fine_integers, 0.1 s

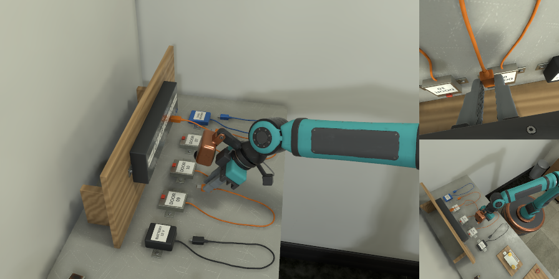R 643 -379 61, 62 -13 -78, 22 98 1, 16. Camera 754 387 849, -11 -76 -64, -99 12 2
64331,-37902,6068,2717,24470,-871,1566

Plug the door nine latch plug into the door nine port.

64372,-38669,12526,3042,24447,-977,0
